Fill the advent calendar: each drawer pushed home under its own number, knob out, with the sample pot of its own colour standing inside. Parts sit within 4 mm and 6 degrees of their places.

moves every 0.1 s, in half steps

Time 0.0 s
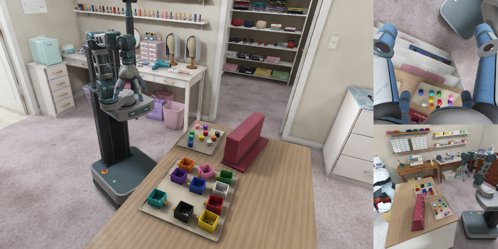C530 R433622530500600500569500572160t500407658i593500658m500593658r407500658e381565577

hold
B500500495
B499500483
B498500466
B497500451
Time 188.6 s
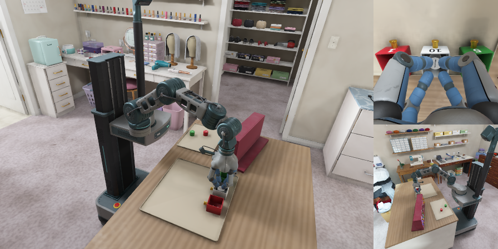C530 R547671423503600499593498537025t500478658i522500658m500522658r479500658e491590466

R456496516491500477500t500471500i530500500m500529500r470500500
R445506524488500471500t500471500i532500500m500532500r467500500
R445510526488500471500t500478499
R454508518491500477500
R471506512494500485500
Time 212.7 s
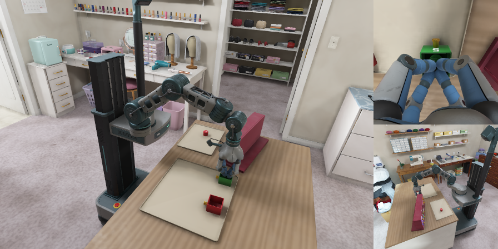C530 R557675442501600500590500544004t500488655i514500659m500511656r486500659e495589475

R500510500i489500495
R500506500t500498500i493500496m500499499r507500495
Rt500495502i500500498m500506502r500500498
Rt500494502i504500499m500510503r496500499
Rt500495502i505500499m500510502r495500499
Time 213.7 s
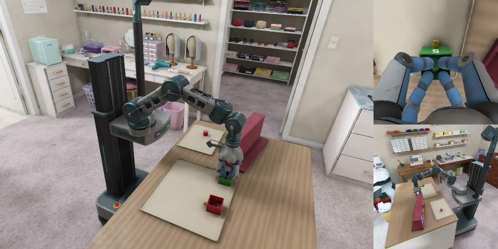C530 R557676442501600499590500544018t500482657i519500657m500519657r481500657e495590474

hold
hold
R500494500502500500500t500498501
R496484501
R484476504499498494500t500500501
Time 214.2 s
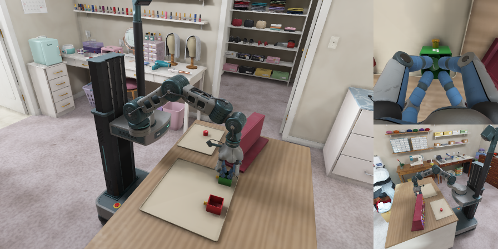C530 R557675442501600500590499544021t500479658i519500657m500519657r481500657e495589474

R467476511496498484500t500495500i507500500m500507500r493500500
R444490518490500473500t500483499i519500500m500519500r481500500
R431506524487500465500t500472499i530500500m500530500r470500500
R439510523490500469500t500471500i532500500m500532500r468500500
R460506516495500478500t500479500
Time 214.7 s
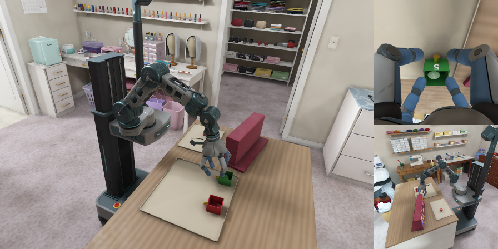C530 R544673446523597492588483545072t500454658i545500658m500545658r455500658e472578481

R483504508499500490500
hold
hold
hold
hold
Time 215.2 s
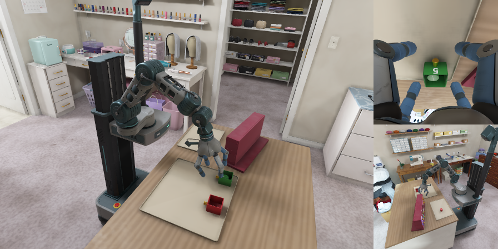C530 R542673447528596491587479545094t500443658i556500657m500557657r443500657e468577482

R500516498
R500532498498500500500
R500534498
R500526500
R502514500
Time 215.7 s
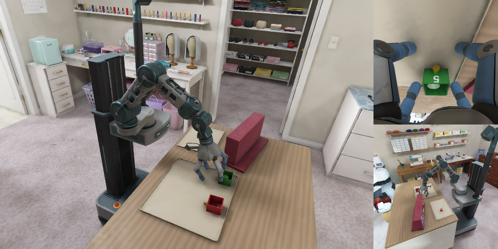C530 R542680446527596490587480545095t500443658i557500657m500557657r443500657e470578481

R500506500
hold
Rt500506500i494500500m500494500r506500500
Rt500502500i497500500m500497500r503500500
Rt500506499i491500499m500491499r509500499
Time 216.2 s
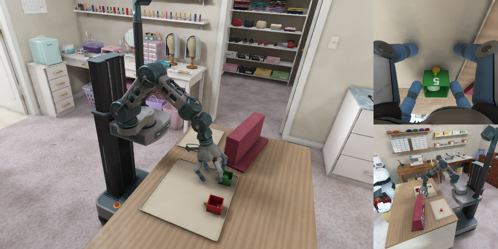C530 R542680446527596490587480545088t500446658i553500657m500554657r446500657e470579481

Rt500505500i495500500m500495500r505500500
Ri495500500m500495500r505500500
Rt500505500i497500500m500501500r499500500
Rt500503499i495500499m500493499r506500499
Rt500507499i488500498m500486498r514500498
Rt500510498i482500496m500479496r521500496
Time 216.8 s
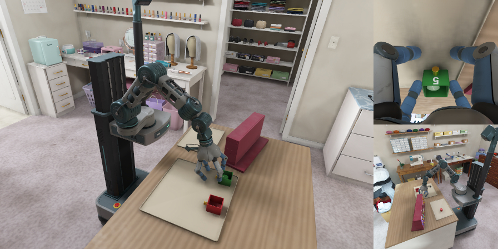C530 R542680446527596490587480545077t500454657i544500656m500550657r450500657e470579481

Rt500508498
Rt500496501i508500502m500497500r503500500
Rm500497500
Rm500496500r504500500
Ri506500501m500494500r506500500
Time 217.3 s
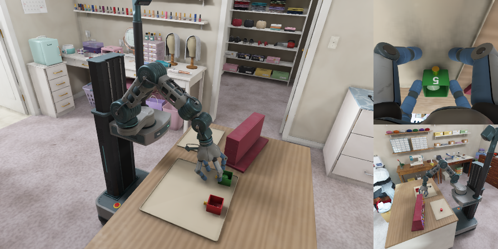C530 R542680446527596490587480545077t500454657i544500657m500550658r450500658e470579481

hold
Rm500493500r507500500
R500494500499500496500m500492499r508500499
R500484500499502492500m500491499r509500499
R500466500497502490500
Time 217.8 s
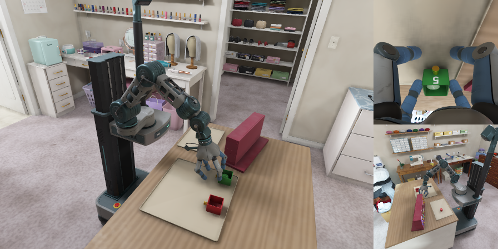C530 R542679446530595490587477545077t500454657i546500657m500550658r450500658e468578481

R500448502m500490498r510500498
R502446502
R500458500500500498500m500489498r511500498
R500476500m500489498r511500498
R500490500m500488498r512500498
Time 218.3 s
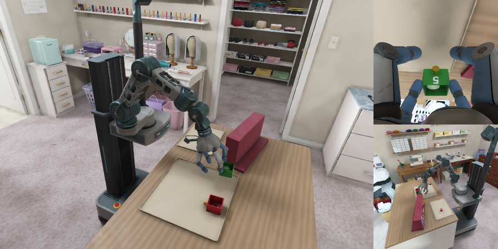C530 R542668447533594488586475545076t500454657i546500657m500549658r451500658e463574484

hold
Rm500487497r513500497
Rm500486497
R498500502t500498500i502500500m500488497r512500497
R492500515
R484500532500504500500i502500500m500488497
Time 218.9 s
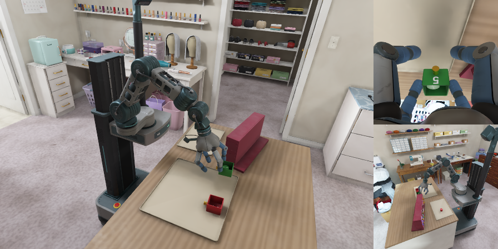C530 R541668449533594489586475545078t500452657i547500657m500549658r451500658e463573485

R468498561500508500500e465488535
R457498585500510502500
R450498602500512502500m500487497
R454500605500512502500
R468502603500512502500
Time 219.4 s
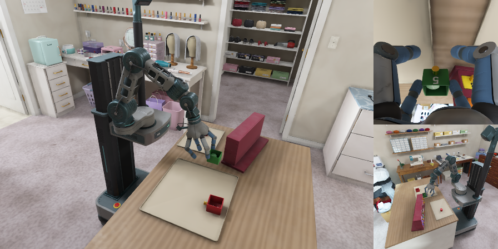C530 R530668472531594485590476536078t500452657i548500657m500549657r451500658e452568496

R485502599500512500500r513500497
R513504597502512502500
R535504594502512502500
R559506589500512502500
R574506585500512502500m500487497r513500497e577520528
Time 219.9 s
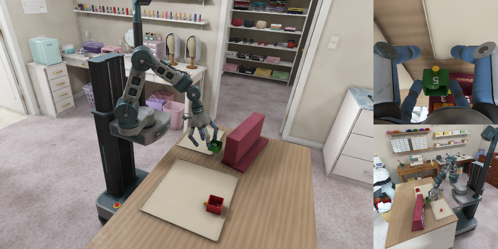C530 R537669497528594482594476525078t500452657i548500657m500549657r451500657e457568503

R582506581500512500500
R577506574500512500500m500486497r514500497
R560506556500508500500
R539504535
R518500516500502498500
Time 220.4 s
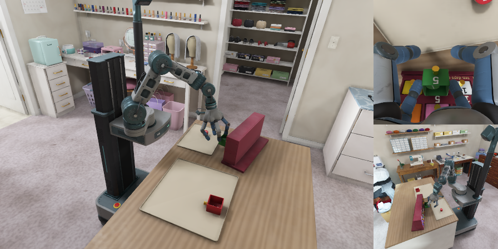C530 R552670511526594480596477518078t500452657i548500657m500549657r451500657e475573510

Rm500486498r514500498
hold
R498498500
Rm500485497
R500500500r515500497
hold
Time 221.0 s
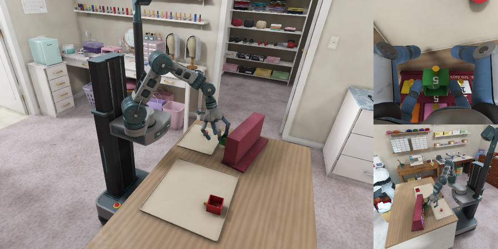C530 R553670512527594479596477517078t500452657i548500657m500549658r451500658e475573511

R502498500500500502500
R502496502499500506500
R504496501496500515500
R506496501493500521500
R506496503493500519500m500484497
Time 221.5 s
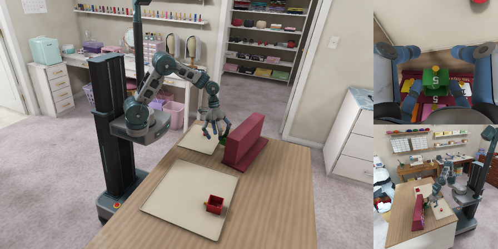C530 R553669512518596477597486518078t500452657i548500657m500549658r451500658e481574512

R505496503494500515500
Rr516500497
hold
R500498500
hold
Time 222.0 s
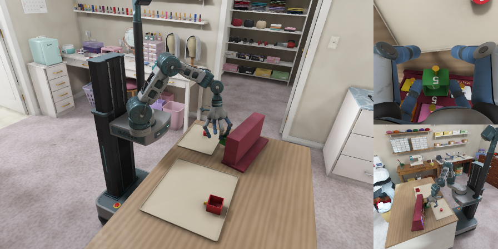C530 R554669512511596475598493518078t500452657i548500657m500549658r451500658e485576513

hold
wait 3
R498500498502500498500
R498502498501500494500m500484496r517500496
R496504499504500487500
R494506497507500479500m500483496
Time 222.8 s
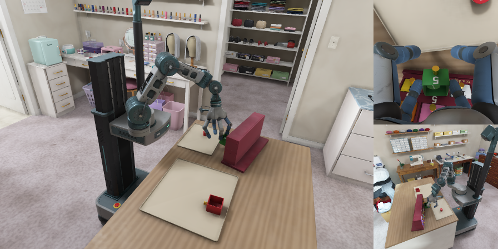C530 R554669512514596475598490518078t500452657i548500657m500549658r451500658e482575512

R494504497507500479500
R494502499506500485500
hold
R498500500502500498500
hold
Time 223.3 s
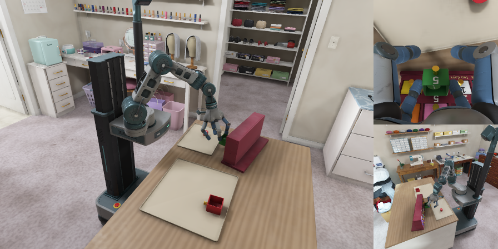C530 R553670512527594480596477517078t500452657i548500657m500549657r451500658e475573510

R500500500
hold
hold
R502498500499500504500
R504496499495500511500r518500496
R508494501495500521500
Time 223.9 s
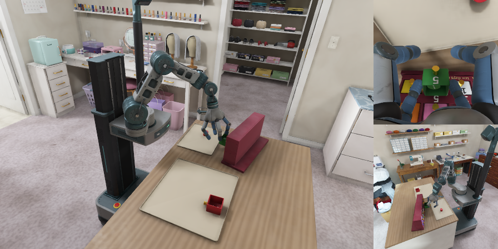C530 R553670512523595479596480517078t500452657i548500657m500549657r451500658e477573511

R508492503493500525500m500482496
R506494503495500519500
R503496504495500511500
hold
hold
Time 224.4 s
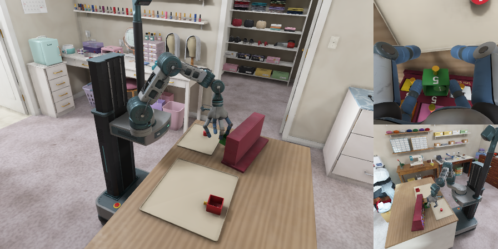C530 R554668512510596475598495518078t500452657i548500657m500549658r451500658e485576513

R500500498500500500500
hold
R500500500
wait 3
R498502498501500496500
R498504498503500490500r519500495
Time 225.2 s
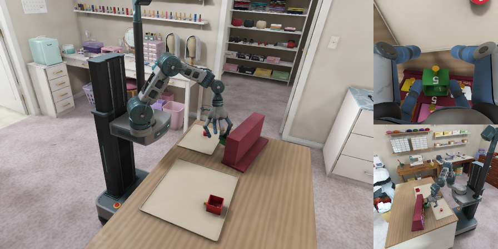C530 R554669512511596476598494518078t500452657i548500657m500549658r451500658e485575513

R494506497505500479500
R492506499507500475500
R492504499505500479500m500481496
R496502501502500488500
hold
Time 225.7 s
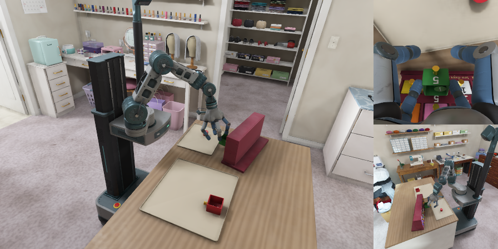C530 R553670512526594479596477517078t500452657i548500657m500549658r452500657e476573511

R500500500502500498500
hold
hold
R498502498499500496500
R498504498501500492500
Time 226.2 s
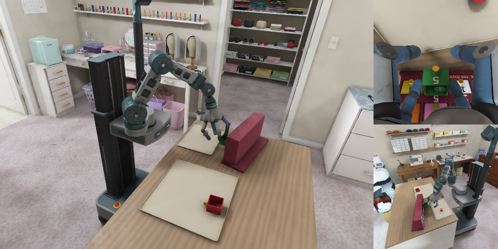C530 R553670512528594480595475517078t500452657i548500657m500549658r452500657e475573510

R496506499502500484500r519500496e472502502
R494508501503500479500
R494506501501500482500m500480495
R498504500500498488500
R500502500501500494500
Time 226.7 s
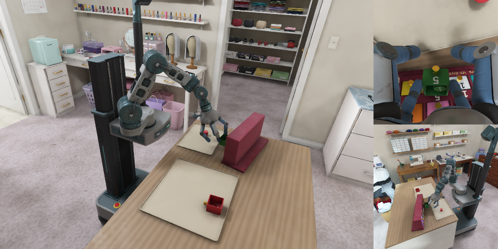C530 R552672512541589481591462517078t500452657i548500657m500549658r451500657e469573511

R498500500
hold
hold
hold
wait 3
R502498500499500504500e510496497
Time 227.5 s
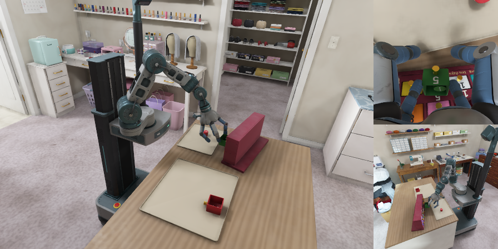C530 R552672512542589482591461516078t500452657i548500657m500549657r451500657e468572510

R502496500499500508500e520496495
R506494501498500514500
R504492501497500521500m500479495
R504492501497500519500
R504494499498500512500
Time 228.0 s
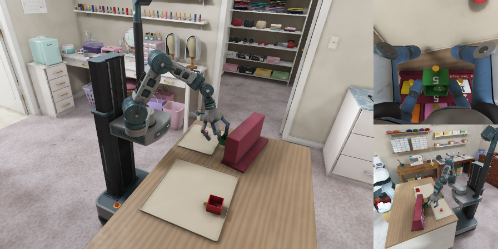C530 R553670512529594480595474517078t500452657i548500657m500549658r451500657e474572510

R500496500499500506500
hold
hold
hold
R500502500499500496500
R498504498501500490500
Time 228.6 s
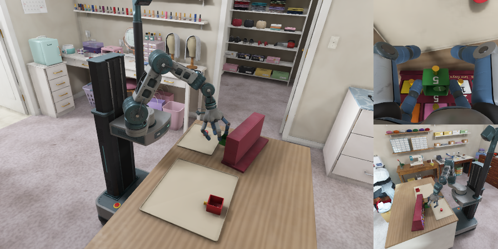C530 R553670512529593479595474517078t500452657i548500657m500549658r451500657e475572510

R496508499501500482500
R494508499503500475500
R494508501503500479500
R496504501502500486500r520500496
hold
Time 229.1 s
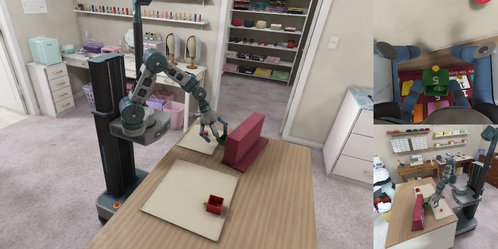C530 R552672512544588481590459517078t500452657i548500657m500549658r451500658e469571510

R500500500
hold
hold
Rr520500495
Rm500478495
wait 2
R500498500501500504500
R502496500499500508500
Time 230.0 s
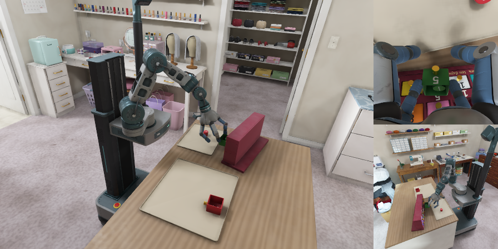C530 R552672512542589481591461517077t500452657i548500657m500548658r451500658e469571510

R506492499498500516500
R506490501497500523500
R506492501497500521500
R502494502498500514500
R500496500499500508500
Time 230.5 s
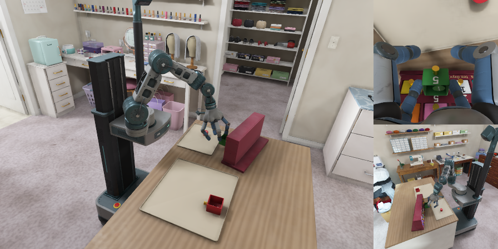C530 R553670512528594480595476517077t500452657i548500657m500548658r451500658e475572510

hold
hold
hold
R500502500499500494500
R498504500500500488500r521500494
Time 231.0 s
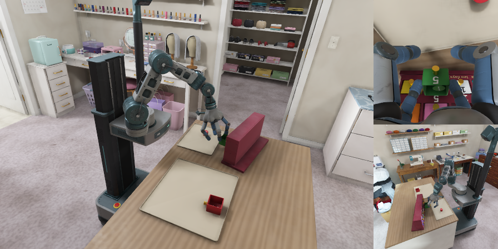C530 R553670512529593479595474518077t500452657i548500657m500548658r451500658e475572510

R496508499503500479500
R494510497505500475500
R494508499505500479500
R496504503504500485500m500478494
hold
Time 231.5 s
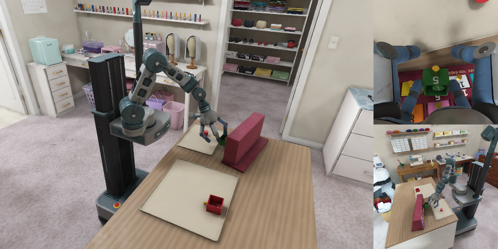C530 R552672512544588482589458516077t500452657i548500657m500549658r451500657e469571510

R498500500
hold
hold
Rr521500495
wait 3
R502498500499500504500
R502496500497500508500
